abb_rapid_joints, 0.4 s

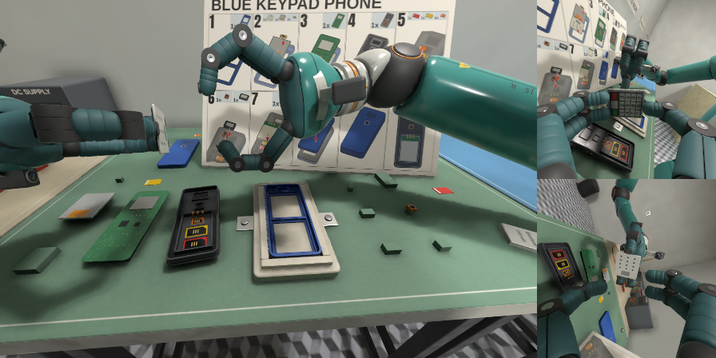R joints 29 44 -21 111 -62 54 127, 399 -44 126, 2 99 -13, 21 12 97, 46, tips 0 -32 130, 12 31 131, -12 31 131. L joints 34 42 -30 109 -61 48 -134, 395 -1 123, -1 -100 -10, -92 -3 39, 39, tips 0 28 129, 12 -28 130, -12 -28 130. Torso joints 471. Base. Head -21 34. Camera 190 -31 189, 77 -29 -56, -36 -93 0
T_ROB_R: MoveAbsJ [29.5,44.2,-21.5,110.6,-62.0,53.9,127.1], vmax, fine, tool0;
T_ROB_R: g_MoveTo 45.9;
T_ROB_R: Set_thumb [0.0,-32.4,129.7];
T_ROB_R: Set_index [11.5,30.6,130.7];
T_ROB_R: Set_middle [-11.5,30.6,130.7];
T_ROB_L: MoveAbsJ [34.2,42.3,-29.8,109.4,-61.0,48.0,-133.9], vmax, fine, tool0;
T_ROB_L: g_MoveTo 39.0;
T_ROB_L: Set_thumb [0.0,28.0,129.2];
T_ROB_L: Set_index [11.5,-28.3,130.1];
T_ROB_L: Set_middle [-11.5,-28.0,130.2];
Set_torso [470.5];
Set_base [0.0,0.0,0.0];
Set_head [-20.9,34.3];

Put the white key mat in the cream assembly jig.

T_ROB_R: MoveAbsJ [29.9,39.4,-24.5,107.1,-57.7,51.1,134.8], vmax, fine, tool0;
T_ROB_R: g_MoveTo 46.7;
T_ROB_R: Set_thumb [0.0,-32.6,130.5];
T_ROB_R: Set_index [11.5,31.3,130.6];
T_ROB_R: Set_middle [-11.5,31.3,130.6];
T_ROB_L: MoveAbsJ [31.3,39.3,-26.9,106.5,-55.8,50.0,-137.5], vmax, fine, tool0;
T_ROB_L: g_MoveTo 24.1;
T_ROB_L: Set_thumb [0.0,25.1,128.3];
T_ROB_L: Set_index [11.5,-26.3,129.4];
T_ROB_L: Set_middle [-11.5,-26.1,129.6];
